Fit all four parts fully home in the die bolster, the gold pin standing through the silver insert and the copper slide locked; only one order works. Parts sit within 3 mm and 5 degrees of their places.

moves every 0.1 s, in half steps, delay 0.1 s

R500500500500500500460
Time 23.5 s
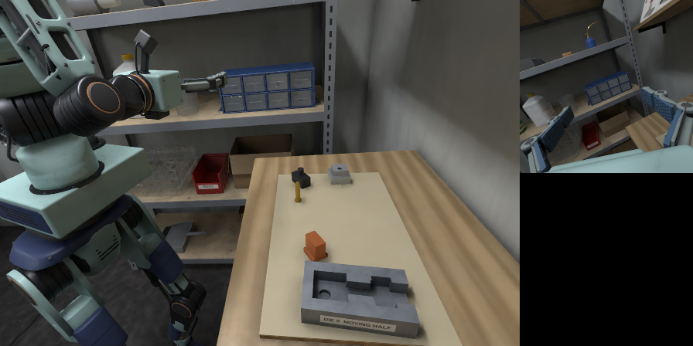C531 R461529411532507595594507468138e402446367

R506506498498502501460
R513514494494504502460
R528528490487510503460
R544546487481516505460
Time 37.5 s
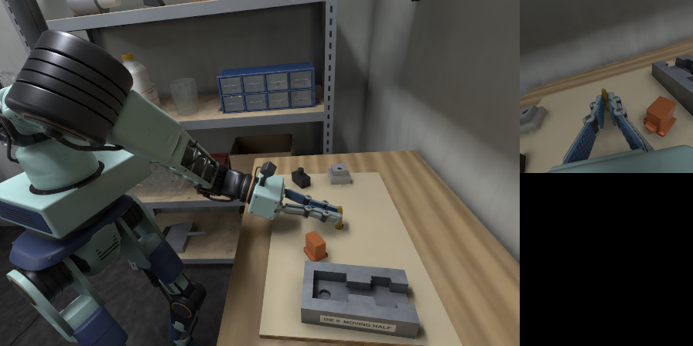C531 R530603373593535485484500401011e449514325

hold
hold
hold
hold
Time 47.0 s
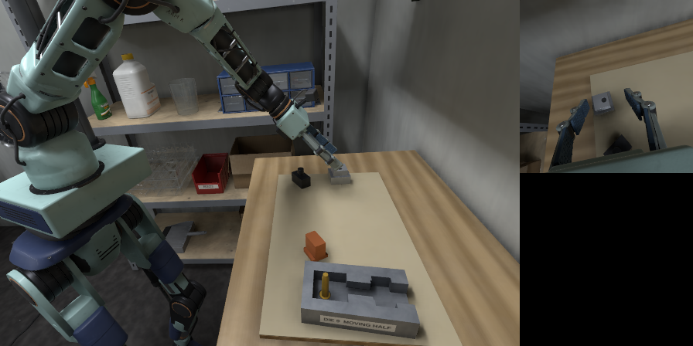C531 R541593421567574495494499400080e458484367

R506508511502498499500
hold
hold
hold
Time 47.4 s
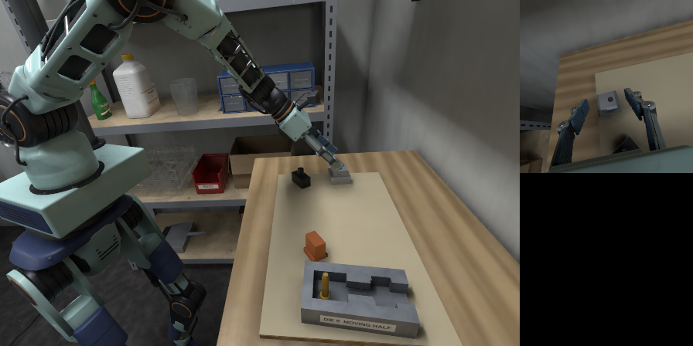C531 R542594422567574496495500400080e459485367

R504506502498498501484
R508514501500498503500
R511526501
R510532500500500503500
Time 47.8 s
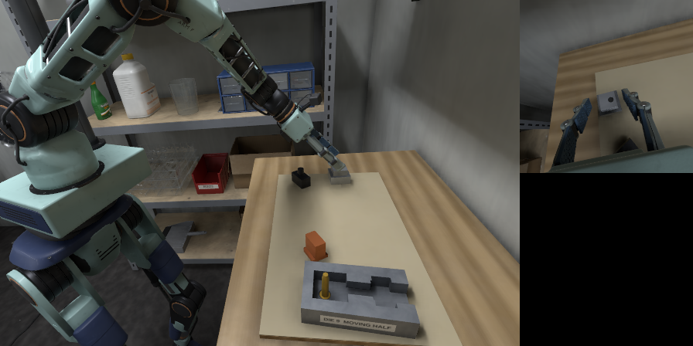C531 R543597422566575497496499400064e461487367

R506528501
R501520502
hold
hold
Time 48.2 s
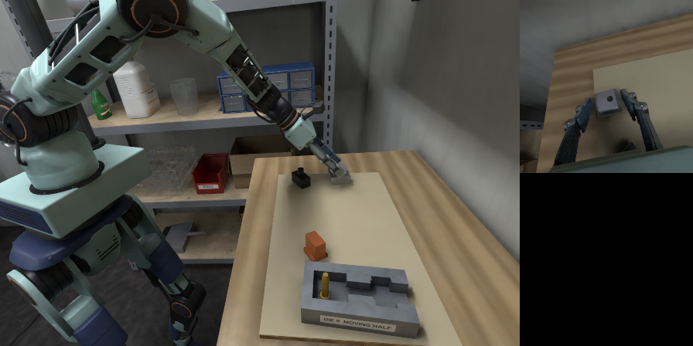C531 R544601423565576496496499400064e463491368

R500500500
R500500500500500500460
R500502500500500500460
R500500500500500500460
R500500500500500500460
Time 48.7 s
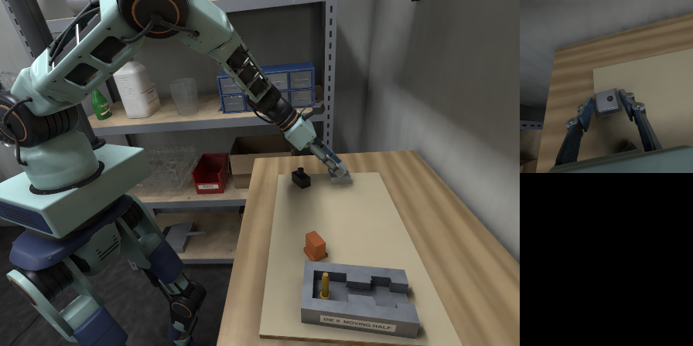C531 R544601423565576496496499400045e463491368

R500500500500500500460
hold
hold
hold
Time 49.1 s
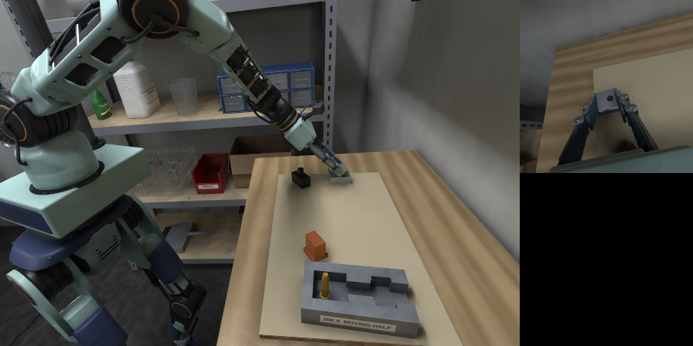C531 R544601423565576496496499400039e463491368

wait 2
R499486498
R498472494500502500500
R496452483502512499500
R492442471500522497500
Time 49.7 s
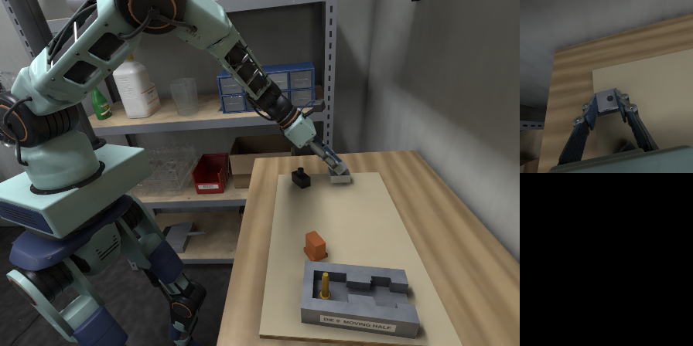C531 R543597421564576494492499400039e460487368

R487440456500530497500e477466498
R484448446499534498500
R483456439499536498500
R482464437500536497500
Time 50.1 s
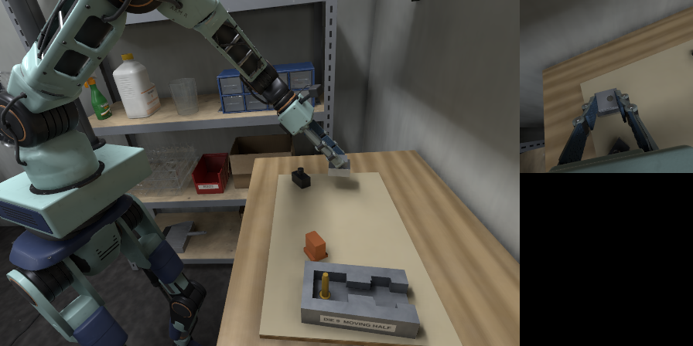C531 R541586410561576478468499405039e456480367

R481470433500536497500
R481472430499536498500
R481476430500536500500
R483478431500536500500
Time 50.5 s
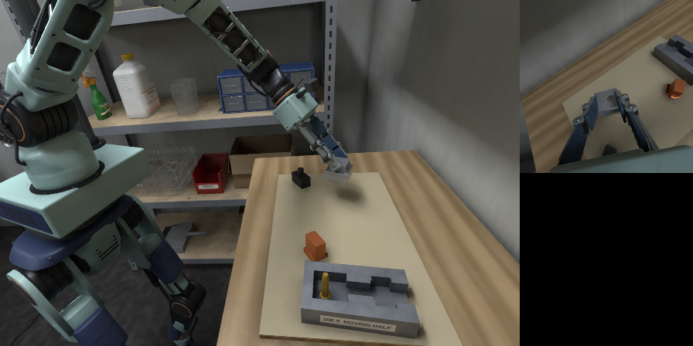C531 R537581395553576463444499417039e453476366

R480482431499536498500
R480482431499536498500e497500490
R480484431499536498500
R481486430499536498500
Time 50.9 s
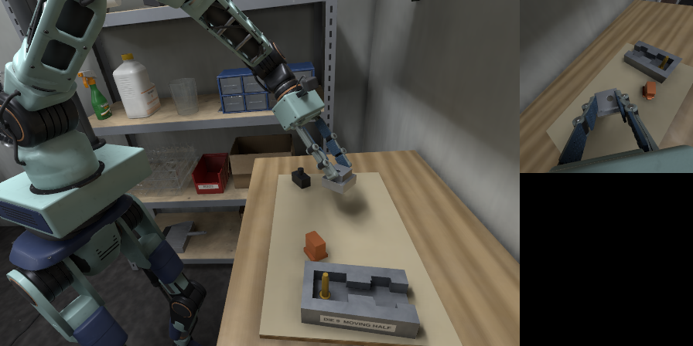C531 R533578380541576449424498436039e451476364

R480488431499536498500
R480490431500536500500
R480492431500536500500
R480494431499536498500
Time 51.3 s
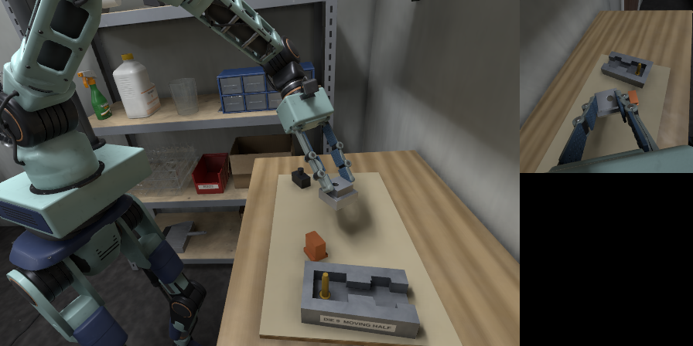C531 R529577365525576440409498459039e451476362

R480494431497536500500
R480496431497536500500
R480498431499534498500e505516478
R480498431499534498500
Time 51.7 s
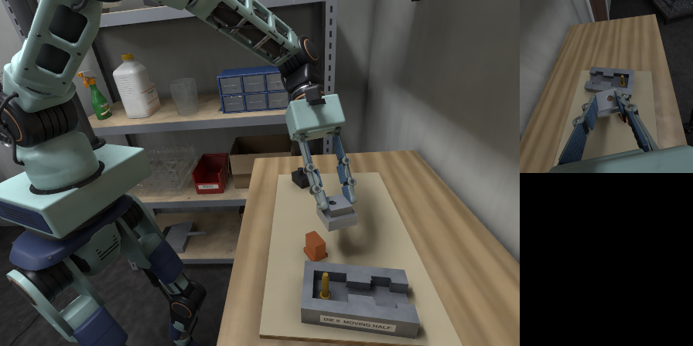C531 R525577349508575435401498485039e452479358

R480500431500534500500
R480504434498534501500
R482508437497534500500
R484512446499530498500
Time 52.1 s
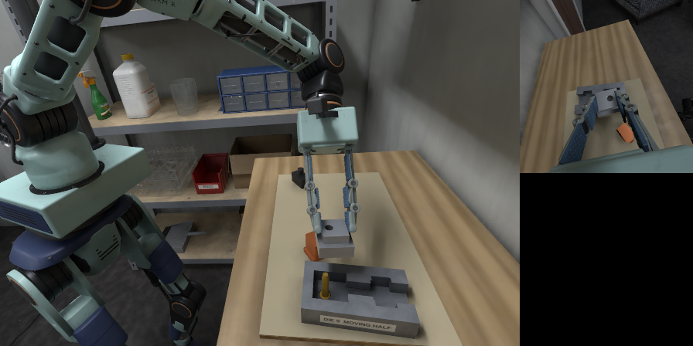C531 R521579335490575435401497511039e454484354

R488514463499518498500
R492514478497508500500
hold
R500498500
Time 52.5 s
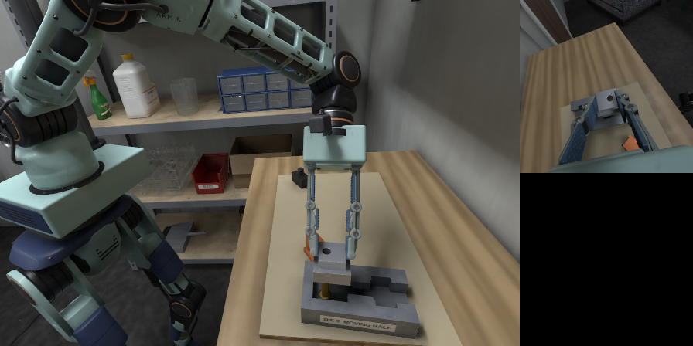C531 R519582329484575435402497520039e455487352

R500494503500500500500
R498496501
hold
R498502501
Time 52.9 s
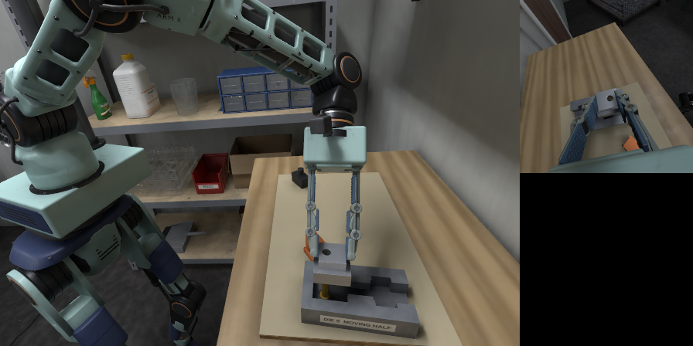C531 R519582329484575436402497520039e455487352

R498506504
R498516504
R498522501
R498526501
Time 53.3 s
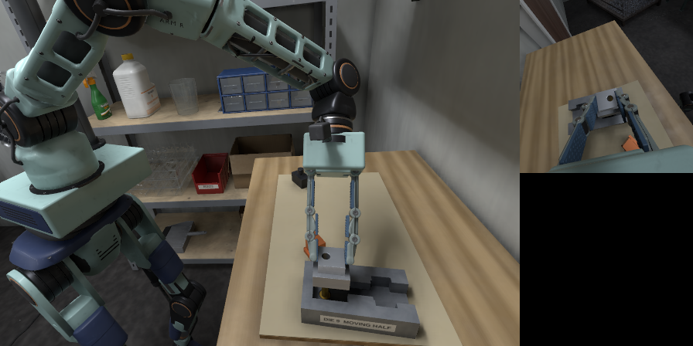C531 R519586329484575435402497520039e456489352

R498528501500502500500
R500524503
R500520500
R498520501
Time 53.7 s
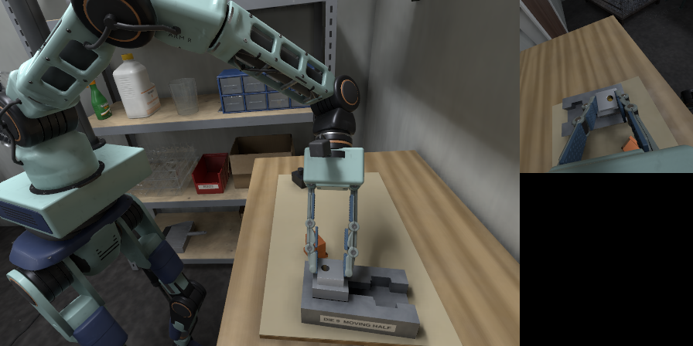C531 R519593329484575436402497521039e458492352

R498524501
R500518503
R500512503
R498504501
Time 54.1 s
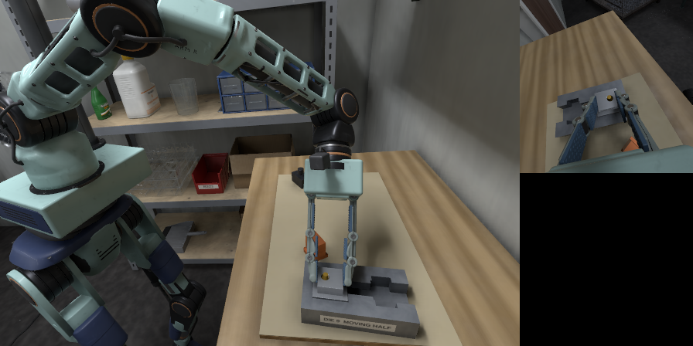C531 R519597329484575436402497521039e460495352

hold
hold
R500502500500500500516
hold
hold
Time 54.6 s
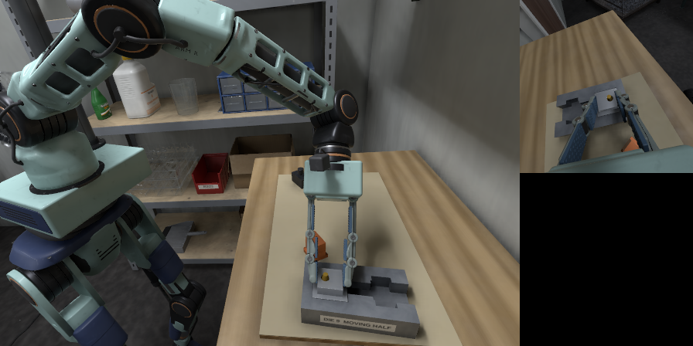C531 R519598329484575435402497521046e460495352

hold
hold
hold
R500488500
R497476503500498500500
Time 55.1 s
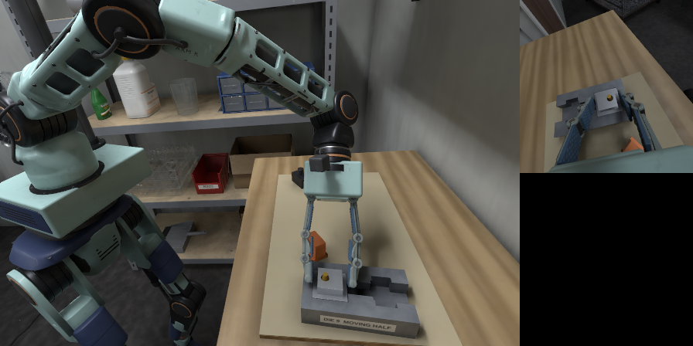C531 R519598329484575436402497521056e460495352

R495466517500490500500e482472497
R494464531500480500500
R494470546499472498500
R493478555499468498508
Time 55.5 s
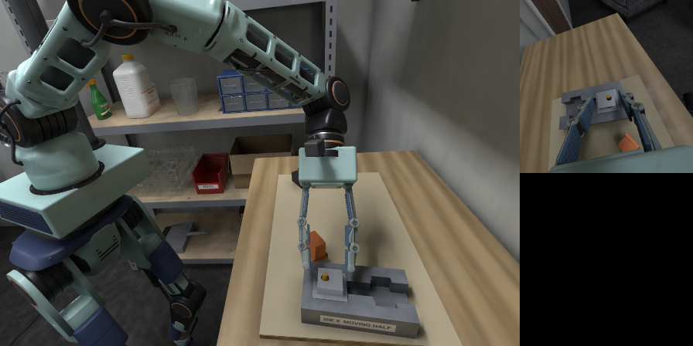C531 R518590334491575434401498510056e455487353

R491486562502466499500
R492494563502466499500
R492500563500468500500
R494508562500468500500
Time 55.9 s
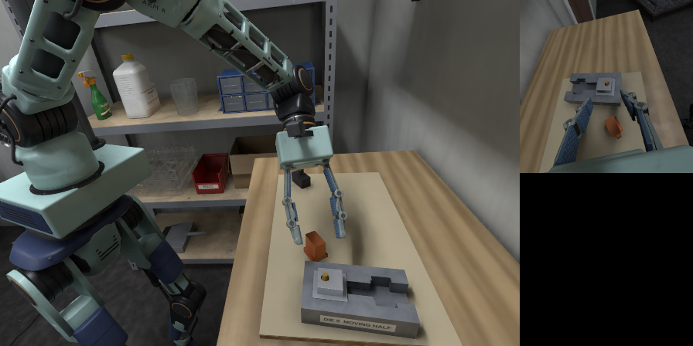C531 R516588347510575434401499484064e451479357

R496518555503468500500
R497524547503472500500
R499526527500482500500e506508498
R500524510500492500500
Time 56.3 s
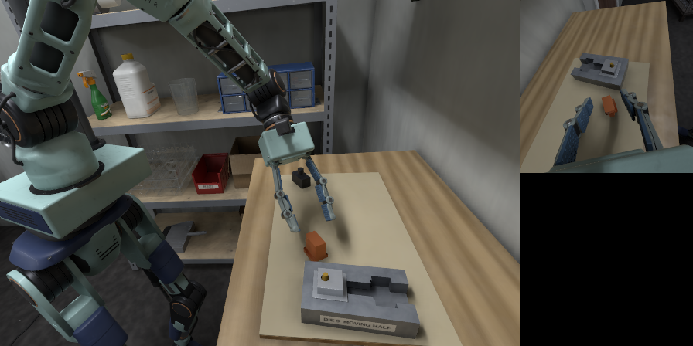C531 R515592358524575439407500463064e451478358

R502514499
hold
hold
R502504496501500502484
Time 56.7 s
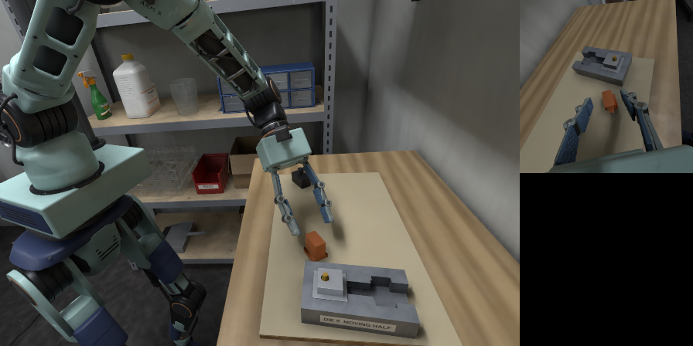C531 R515594358525575439408500462064e451479358

R504512492
R503524487500498503500
R502530490501498504500
R502526493
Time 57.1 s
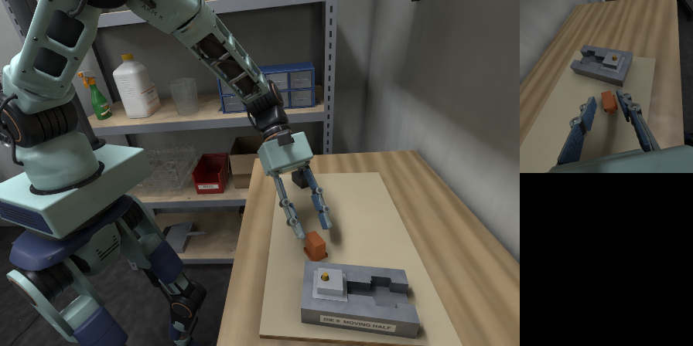C531 R515598357524576440408498461048e453482356

R500518497
R500510500
hold
hold
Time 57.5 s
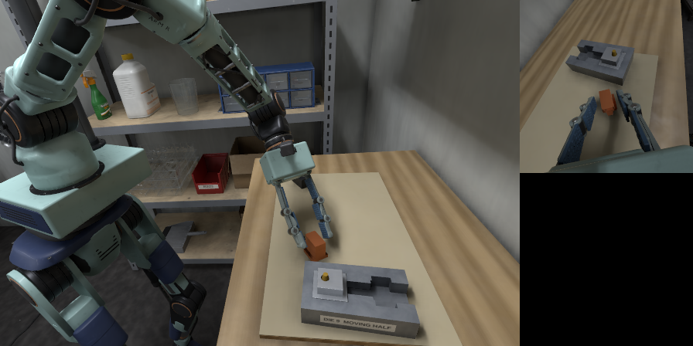C531 R516601356524576440408498461048e454483356

R500498500500500500460
R500498500500500500460
R500500500500500500460
R500500500500500500462
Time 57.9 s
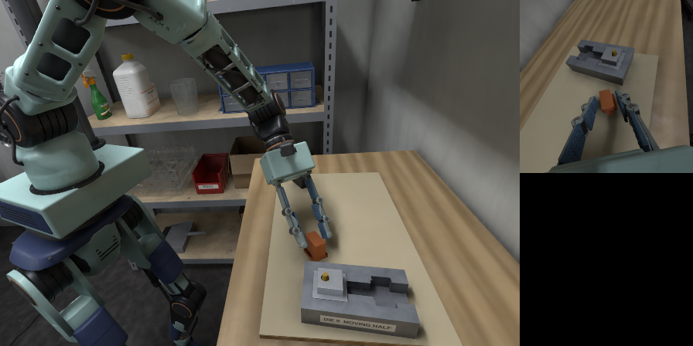C531 R516601356524576440408498461031e454483356

hold
hold
hold
hold
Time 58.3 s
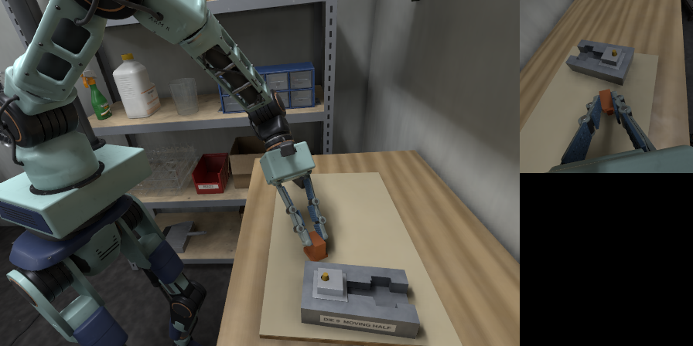C531 R516601356524576440408498461023e454483356

R502486499
R502472496500498500500
R511452488499488498500
R519442479499476498500
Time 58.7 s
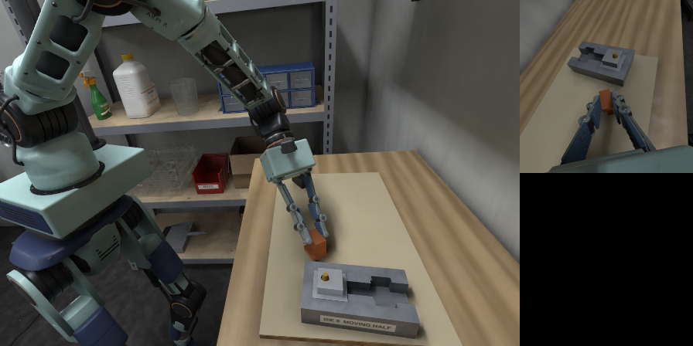C531 R516597355525577441409498459023e451479356

R532442466500468500500
R543452457500464500500e451468465
R550462451499462498500e458480462
R551470448499462498500
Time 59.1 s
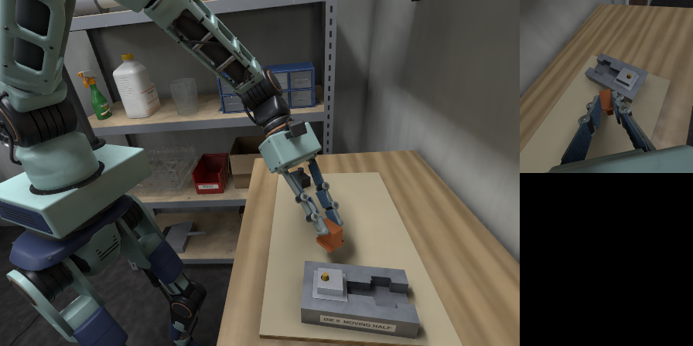C531 R524587348539577449421499438023e440472349

R552478447500464500500
R554484446498464501500
R555492447499464498500
R557496446499462498500
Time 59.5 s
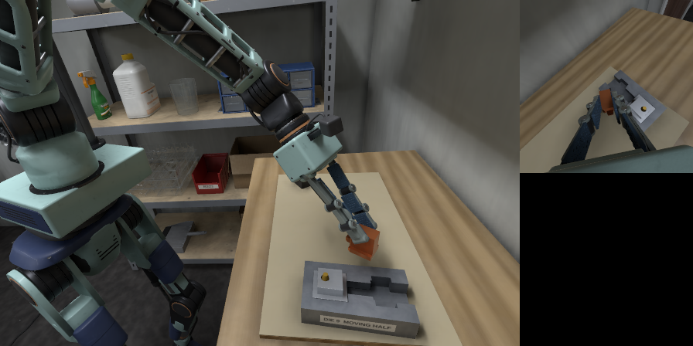C531 R536583336551577462441499419023e435472341

R554502446500462500500
R554508446500464500500
R550516451499466498500
R544520459499470498500
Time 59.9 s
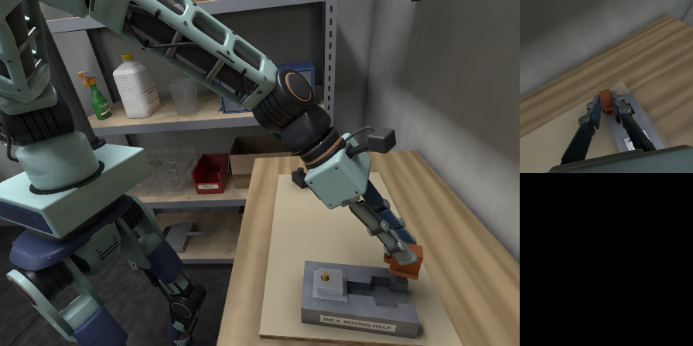C531 R548585325559578478466499406023e435480331

R531522472500478497500
R517520486500490497500
R506512495
R501502502
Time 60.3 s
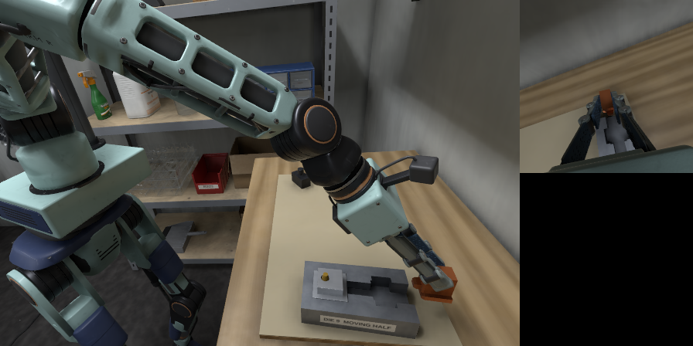C531 R554590320562577486479500402023e436488326

R498498501500500500500
hold
hold
R500506500
R499514498
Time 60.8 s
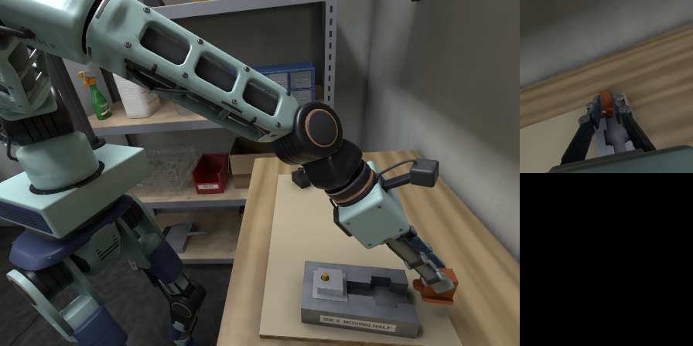C531 R554590320562577486479500402023e436488326

R497522500
R491524502e503512495
R485520504e499506496
R478512505e494494499
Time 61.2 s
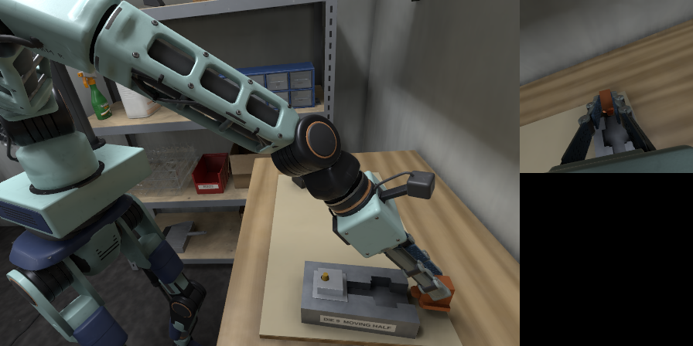C531 R553595320562577486479500402023e437490325

R474506506500498500500e491486502
R468504508e486486499
R461506509e480488491
R456504510e472490484
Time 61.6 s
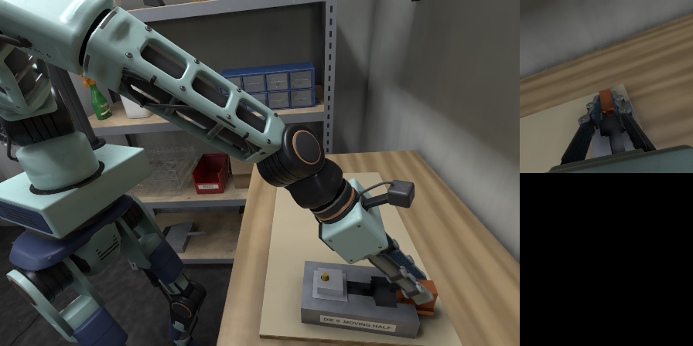C531 R547597321562577487480500402023e433487325

R452502511
R452500511
R452500511
R455498511
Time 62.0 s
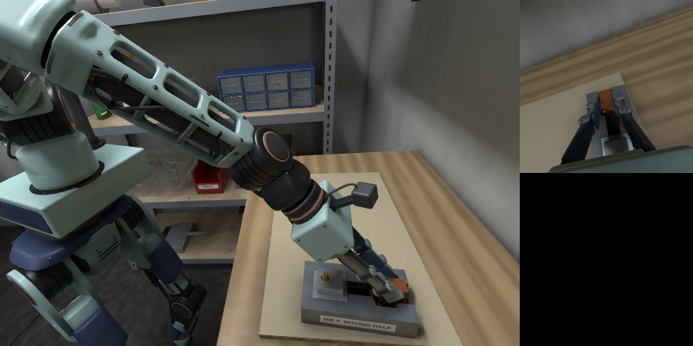C531 R537597323563577487479500402023e426485320

R461498509
R467500507
R475500505
R483498504
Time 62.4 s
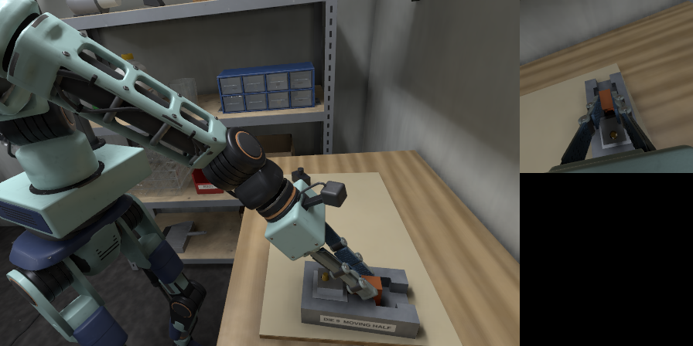C531 R529597325563577487480500402023e420485318

R490498503
hold
hold
R498500501500500500517
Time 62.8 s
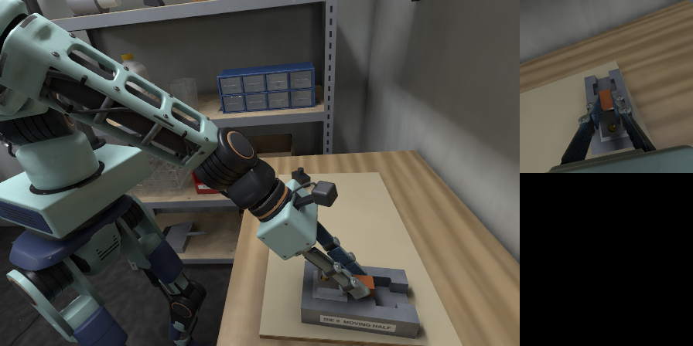C531 R528597325563577487480500402023e420484317

hold
hold
hold
hold
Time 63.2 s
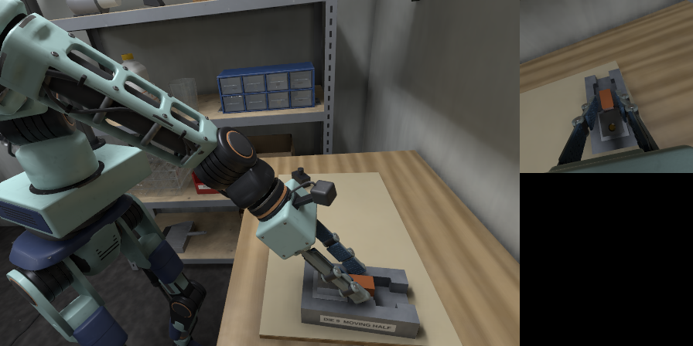C531 R527597325563577487480500402040e420484317

hold
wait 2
R498488501
R498472501
R498450510500496500500
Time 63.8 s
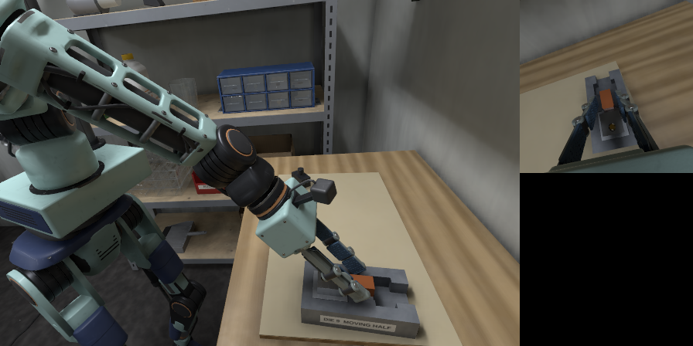C531 R527594326563577487480500402040e419482319

R496438527500488500500
R491448559500480500500
R488470587500474500500
R489488600500470500500
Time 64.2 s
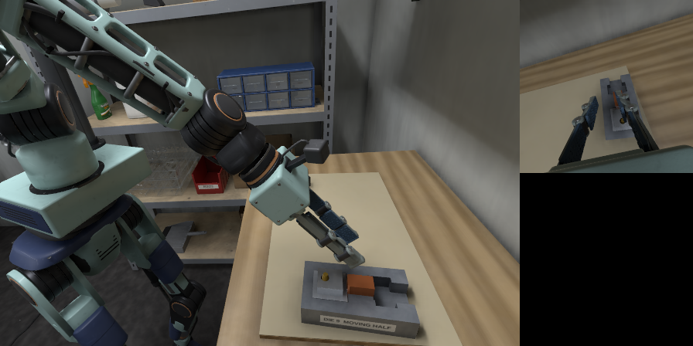C531 R525584337564576495493500400040e416470328

R487496604500468500500
R487500604500468500500
R487502604500468500532
R487506604500468500500
